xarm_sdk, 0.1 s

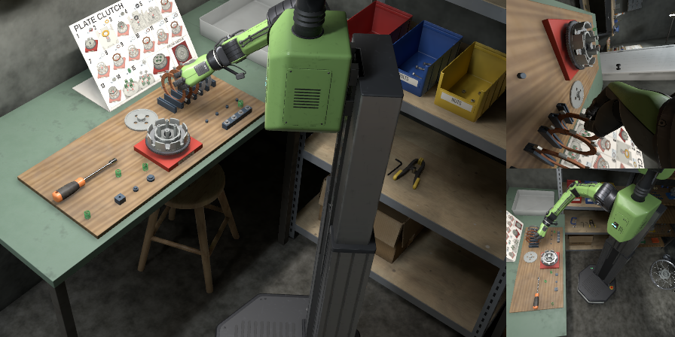R 388 -525 965, 57 -47 -68, 64 77 1, 0, tips 15 40 124, 23 52 126, 6 53 125, -10 41 62. Base. Camera 166 1281 2317, -1 -73 -69, -100 -2 4
arm.set_servo_cartesian([387.8, -524.7, 965.5, 178.9, 47.5, 139.4])
arm.set_gripper_position(0)
arm.move_thumb(14.8, 39.8, 123.7)
arm.move_index(22.9, 52.2, 125.6)
arm.move_middle(5.6, 53.0, 124.7)
arm.move_ring(-9.9, 40.6, 62.4)
base.move(0.0, 0.0, 0.0)

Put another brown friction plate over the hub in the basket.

arm.set_servo_cartesian([390.2, -525.9, 980.1, 179.7, 45.1, 141.5])
arm.move_thumb(17.2, 59.7, 115.3)
arm.move_index(20.7, 41.5, 121.4)
arm.move_middle(5.2, 44.4, 120.1)
arm.move_ring(-9.9, 40.6, 59.7)
